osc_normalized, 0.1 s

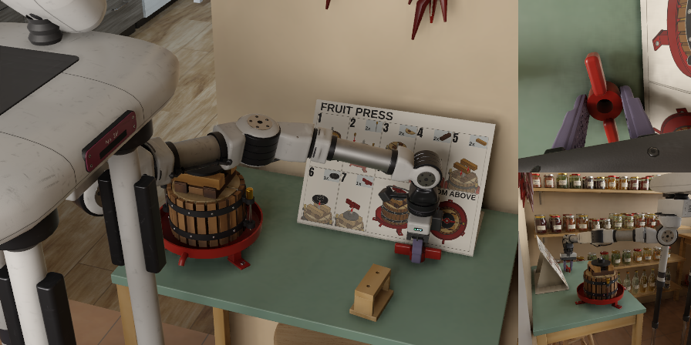R 669 -533 21, 7 1 -100, 99 8 7, 36. Base. Camera -825 -750 1113, 80 32 -51, 36 -93 -3

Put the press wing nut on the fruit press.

[-0.006, 0.042, 0.116, 0.002, 0.001, 0.027, 1.00, 0.000, 0.000, 0.000]
